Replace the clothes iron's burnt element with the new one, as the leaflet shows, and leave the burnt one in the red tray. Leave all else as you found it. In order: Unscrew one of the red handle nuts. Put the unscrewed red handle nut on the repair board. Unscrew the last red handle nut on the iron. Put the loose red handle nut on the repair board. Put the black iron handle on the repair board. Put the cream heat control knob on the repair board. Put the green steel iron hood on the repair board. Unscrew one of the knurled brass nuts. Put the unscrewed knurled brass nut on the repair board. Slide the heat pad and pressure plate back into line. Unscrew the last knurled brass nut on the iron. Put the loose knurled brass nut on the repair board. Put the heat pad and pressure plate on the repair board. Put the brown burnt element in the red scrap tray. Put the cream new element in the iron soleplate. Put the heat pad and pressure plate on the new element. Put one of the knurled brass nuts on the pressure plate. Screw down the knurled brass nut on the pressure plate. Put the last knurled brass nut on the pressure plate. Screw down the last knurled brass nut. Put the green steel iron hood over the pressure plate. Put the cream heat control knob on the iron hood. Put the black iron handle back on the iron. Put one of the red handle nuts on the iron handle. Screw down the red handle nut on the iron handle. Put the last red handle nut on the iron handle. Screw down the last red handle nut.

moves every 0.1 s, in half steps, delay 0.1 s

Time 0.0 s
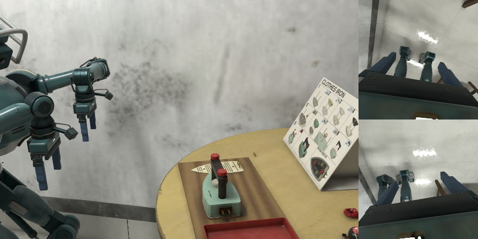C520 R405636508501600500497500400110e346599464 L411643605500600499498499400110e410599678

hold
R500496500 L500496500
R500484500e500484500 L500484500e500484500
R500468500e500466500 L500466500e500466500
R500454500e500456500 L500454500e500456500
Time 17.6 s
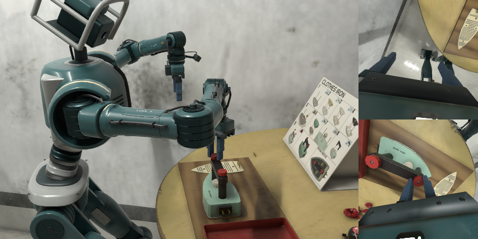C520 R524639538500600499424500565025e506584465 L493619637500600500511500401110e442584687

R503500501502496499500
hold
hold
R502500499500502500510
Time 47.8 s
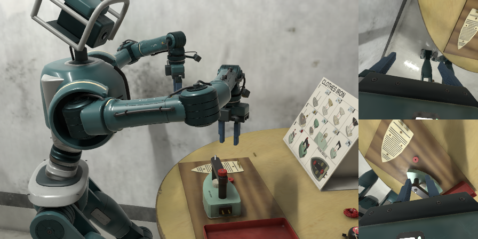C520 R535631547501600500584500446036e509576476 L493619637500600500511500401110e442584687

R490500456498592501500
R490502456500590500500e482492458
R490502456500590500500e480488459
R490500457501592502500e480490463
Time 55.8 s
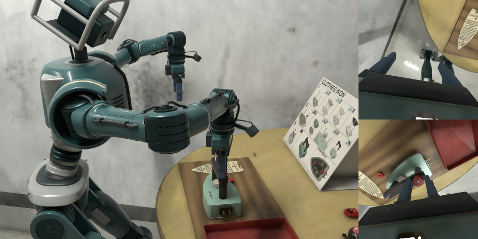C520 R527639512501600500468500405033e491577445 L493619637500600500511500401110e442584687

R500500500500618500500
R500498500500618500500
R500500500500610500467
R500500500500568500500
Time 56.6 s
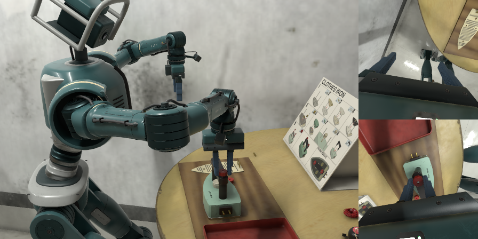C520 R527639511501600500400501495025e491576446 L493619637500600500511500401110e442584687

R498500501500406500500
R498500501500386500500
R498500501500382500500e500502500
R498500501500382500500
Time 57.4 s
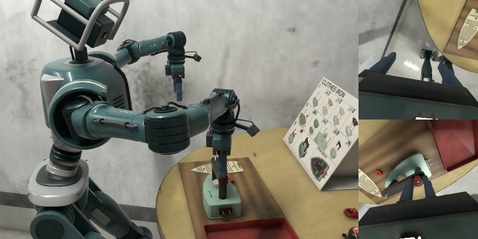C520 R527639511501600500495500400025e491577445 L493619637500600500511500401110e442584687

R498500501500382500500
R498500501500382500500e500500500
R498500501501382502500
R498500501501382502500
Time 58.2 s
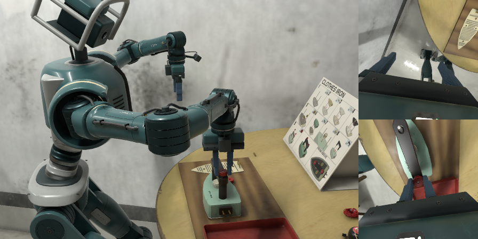C520 R527639511501600499599499515025e491579445 L493619637500600500511500401110e442584687

R498500501501382502500e500502500
R498500501501382502500
R498500501500382500500
R498500501500382500500e500500500
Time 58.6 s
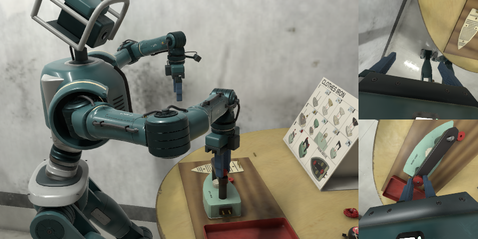C520 R527639511501600499550500587025e491580445 L493619637500600500511500401110e442584687

R498500501500382500500
R498500501501382502500
R498500501501390502500
R498500501500432500500e500498500
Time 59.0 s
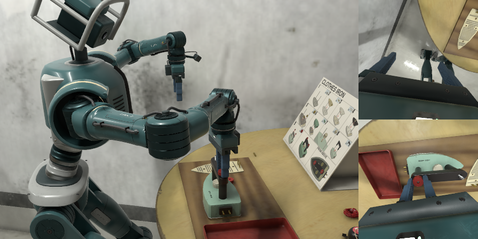C520 R527639511501600500464501593025e492581445 L493619637500600500511500401110e442584687

R498500501500476500500
hold
hold
R498500501500502500510
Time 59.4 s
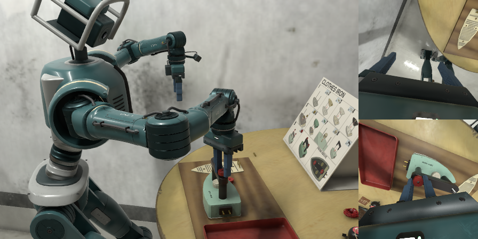C520 R527639511501600499438501578025e492581445 L493619637500600500511500401110e442584687

R498500501500502500508
R500500500
hold
R502500499500508500500
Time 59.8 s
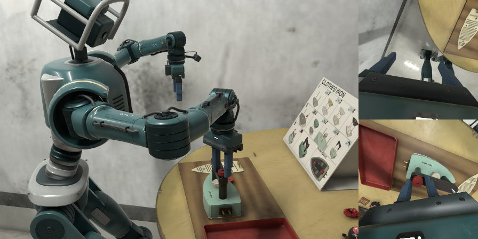C520 R527639512501600499438501579033e492581445 L493619637500600500511500401110e442584688

R500500500500548500500
R500500500500594500500
R500500500500614500500e500496500
R500500500500618500500
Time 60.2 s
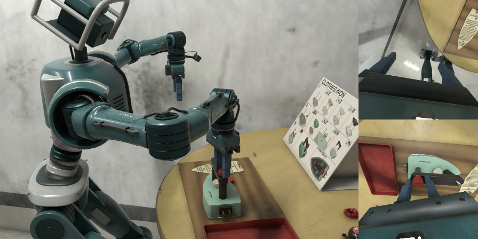C520 R527639512501600500470501595033e492581445 L493619637500600500511500401110e442584687

R500500500500618500500
R500500500500616500500e498492501
R500500500500616500500
R500498500500618500500
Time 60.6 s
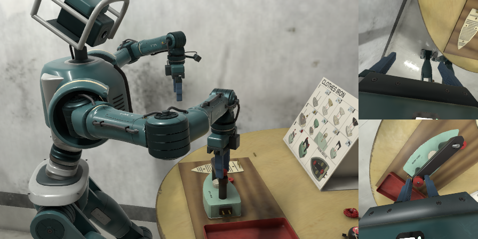C520 R527639511501600500555500584033e491580445 L493619637500600500511500401110e442584688

R500498500500618500500
R500500500500616500500e501494502
R500502500499616503500
R500500500501618502500
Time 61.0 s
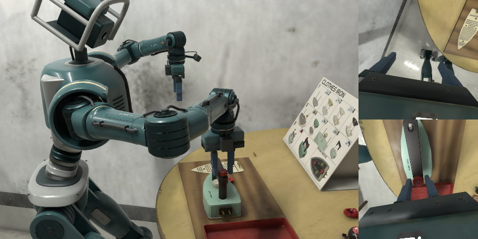C520 R527639511501600500599499510033e491579445 L493619637500600500511500401110e442584687

R500500500500618500500e501496502
R500500500500616500500
R500500500500616500500e498490501
R500502500498618501500
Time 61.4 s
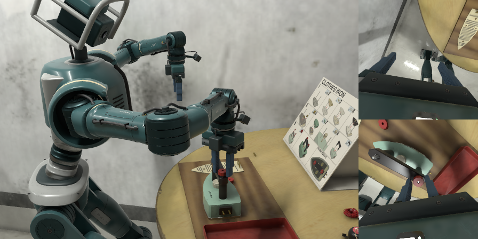C520 R527638512501600500571499429033e491579445 L493619637500600500511500401110e442583688

R500498500500618500500
R500500500500616500500
R500500500500616500500e501496502
R500500500500618500500
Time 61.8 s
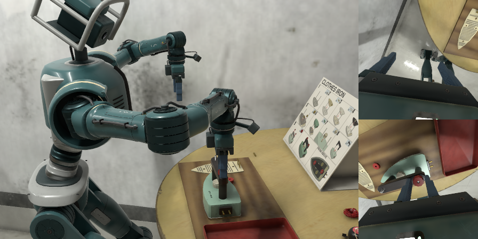C520 R527639511501600500490500400033e491578445 L493619637500600500511500401110e442584687

R500500500500618500500e498490501
R500500500500618500500
R500498500500616500500
R500500500500608500467
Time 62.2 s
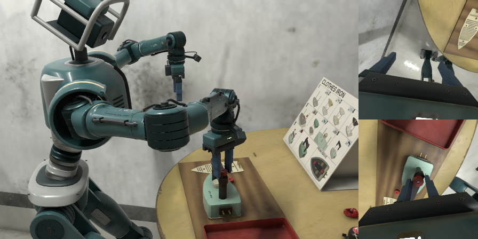C520 R527639511501600500416500445033e491576446 L493619637500600500511500401110e442584687

R500502500500568500500
R500500500500524500500
hold
R498500501500492500500
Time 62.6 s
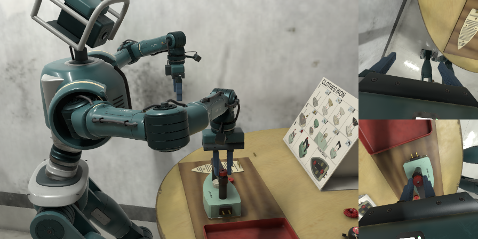C520 R527639511501600500400501494024e491576446 L493619637500600500511500401110e442584687

R498500501500450500500e501496502
R498500501500406500500
R500500500500388500500
R500500500500384500500e500502500
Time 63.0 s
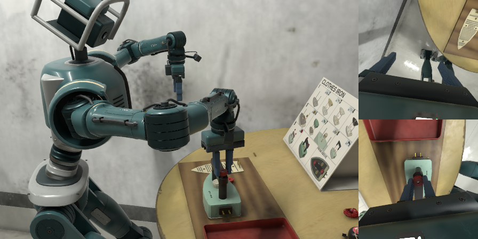C520 R527639511501600500409501459024e491576445 L493619637500600500511500401110e442584687

R500500500500382500500
R500500500500382500500
R500500500500382500500e500502500
R500500500500382500500
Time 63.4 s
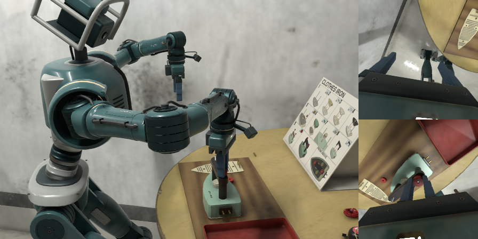C520 R527639511501600500474500404024e491578445 L493619637500600500511500401110e442584687

R500500500500384500500
R500500500500384500500e500502500
R500500500500382500500
R498500501500382500500
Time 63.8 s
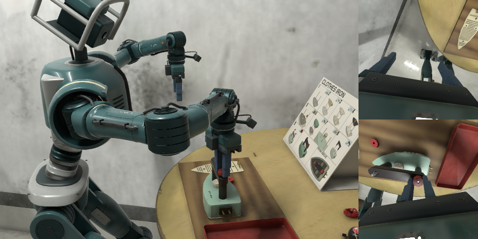C520 R527639511501600499558499418024e491578445 L493619637500600500511500401110e442584687

R498500501500382500500e500500500
R498500501500382500500
R498500501500384500500
R500500500501384502500
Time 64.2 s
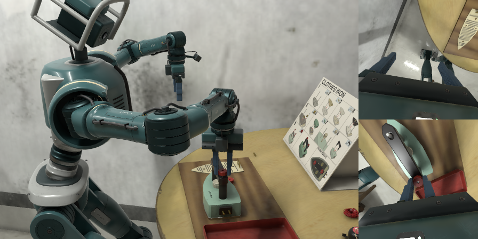C520 R527639511501600500600499494024e491579445 L493619637500600500511500401110e442584687

R498500501500382500500e500502500
R498500501500382500500
R498500501500382500500
R498500501500382500500e500502500
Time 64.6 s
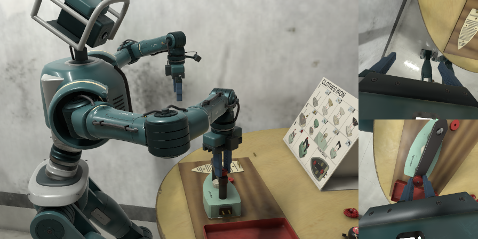C520 R527638511501600500568500573024e491580445 L493619637500600500511500401110e442584687

R498500501500382500500
R498500501501382502500
R498500501500382500500e501498502
R498500501500392500500
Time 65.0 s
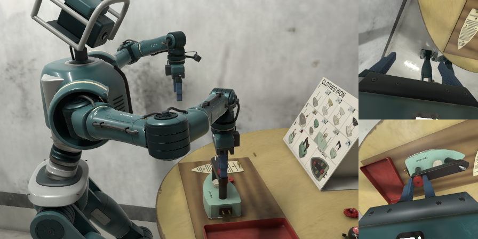C520 R527638511501600500486500599024e491581445 L493619637500600500511500401110e442584687

R500500500500434500500
R500500500500476500500
hold
hold
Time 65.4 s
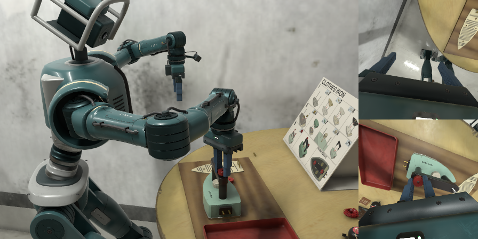C520 R527638511501600500438501579024e491581445 L493619637500600500511500401110e442584687

R500500500500500500510
R500500500500500500509
hold
hold
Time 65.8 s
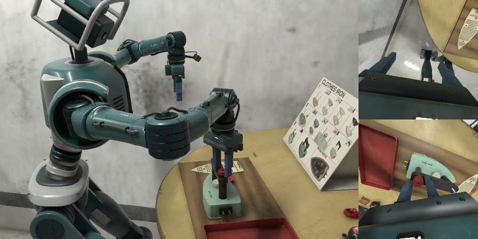C520 R527638511501600500438501578033e491581445 L493619637500600500511500401110e442584687

R500500500500508500500
R500500500500550500500
R500500500500594500500
R500500500500614500500e501496502
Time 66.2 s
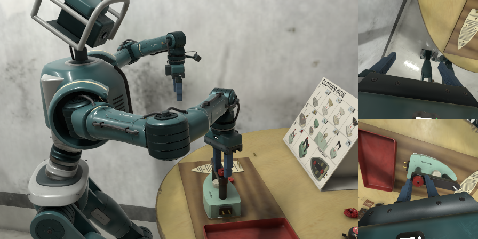C520 R527638512501600500451501587033e491581445 L493619637500600500511500401110e442584687

R500500500500616500500
R500500500500616500500e502494504
R500500500500618500500
R500500500500618500500
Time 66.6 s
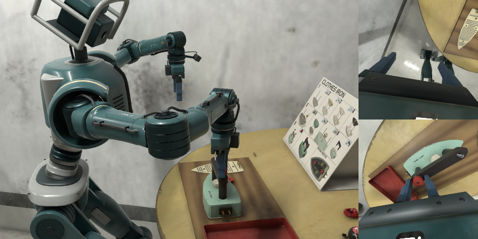C520 R527639511501600500535500594033e491580445 L493619637500600500511500401110e442583688

R500500500500616500500e497492499
R500500500500616500500
R500498500501618502500
R500500500501618502500
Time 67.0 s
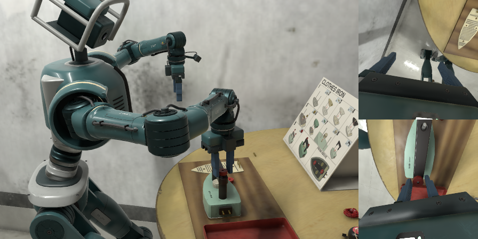C520 R527639511501600500595499532033e491579445 L493619637500600500511500401110e442584687

R500500500498616501500e500490500
R500500500498616501500
R500500500500618500500
R500502500500618500500
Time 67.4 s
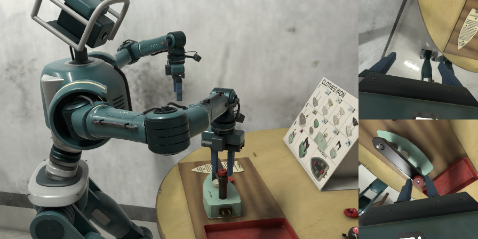C520 R527638511501600499585499447033e491578445 L493619637500600500511500401110e442584687

R500500500500616500500e500496500
R500500500500618500500
R500500500500618500500e498490501
R500500500500618500500
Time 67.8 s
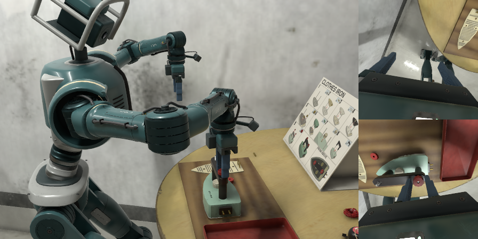C520 R527638511501600500512500401033e491578445 L493619637500600500511500401110e442584687

R500498500500618500500
R498500501500616500500
R498502501500616500500e501492502
R500500500500616500500
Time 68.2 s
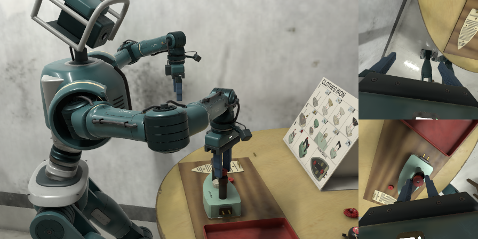C520 R527638511501600500431500428033e491577445 L493619637500600500511500401110e442584687

R500500500500610500467
R500500500500568500500
R500500500500524500500
hold
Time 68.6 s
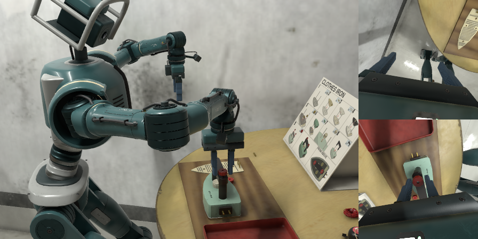C520 R527638512501600500400501493033e491576446 L493619637500600500511500401110e442584687

R500500500
hold
hold
hold
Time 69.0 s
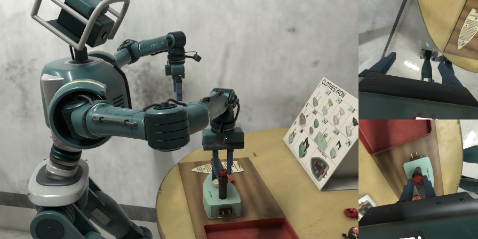C520 R527638512501600500400501495025e491576446 L493619637500600500511500401110e442584687

R500500500500492500500
R500500500500450500500
R500500500500406500500e501500502
R500500500500388500500
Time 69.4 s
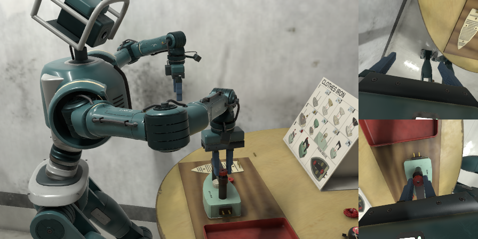C520 R527638512501600500405501469025e491577446 L493619637500600500511500401110e442584687

R500500500500384500500
R500500500500382500500e500502500
R500500500500382500500
R500500500500382500500
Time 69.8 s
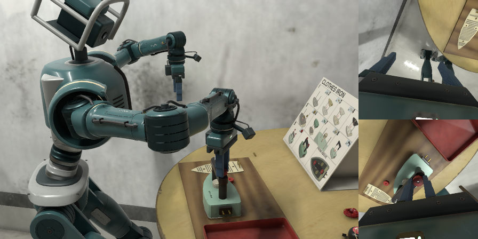C520 R527638511501600500463500407025e491577445 L493619637500600500511500401110e442584687

R500500500500384500500e500502500
R500500500500384500500
R501500502500382500500
R501500502500382500500e501500502
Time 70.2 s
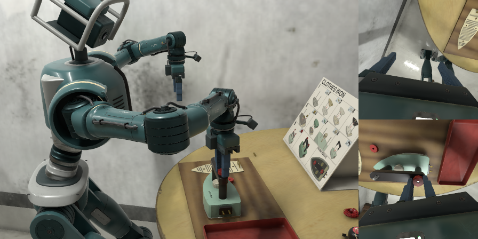C520 R527638511501600500548499412025e491578445 L493619637500600500511500401110e442584687

R501500502500382500500
R501500502500382500500
R501500502500382500500
R499500503500382500500e499498498
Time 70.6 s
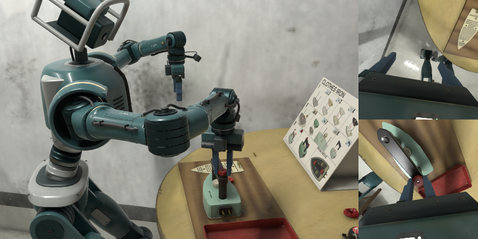C520 R527638511501600499598499483025e491579445 L493619637500600500511500401110e442584687

R499500503500384500500
R499500503501382502500
R499500503501382502500
R498500501500382500500e499498498
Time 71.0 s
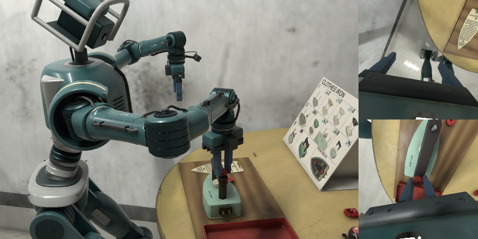C520 R527638511501600500576500566025e491580445 L493619637500600500511500401110e442584687

R498500501500382500500
R498500501500382500500
R498500501500384500500
R498500501500384500500e500500500
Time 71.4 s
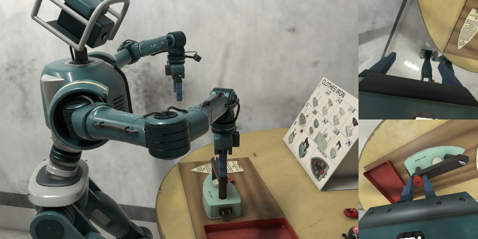C520 R527638511501600500497500600025e491580445 L493619637500600500511500401110e442584687

R498500501500390500500
R498500501500430500500
hold
hold
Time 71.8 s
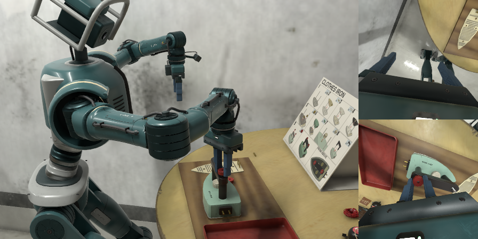C520 R527638512501600500438501579025e491581445 L493619637500600500511500401110e442584687

hold
R500500500500500500510
R500500500500500500508
hold
hold
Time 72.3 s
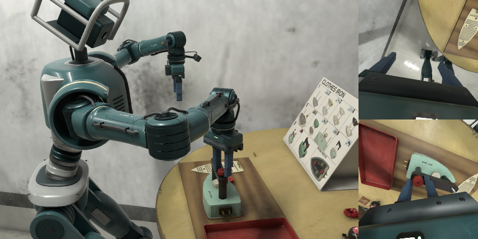C520 R527638512501600500438501578033e491581445 L493619637500600500511500401110e442584687

R499500498500526500500
R499500498500574500500
R500500500500606500500e502496504
R501500502500616500500
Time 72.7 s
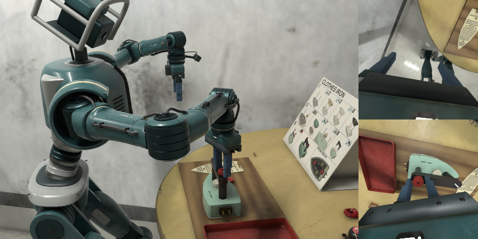C520 R527638511501600500460501592033e491581445 L493619637500600500511500401110e442584687

R500500500500618500500e502494504
R500500500500618500500
R500500500500618500500e498490501
R500500500500616500500
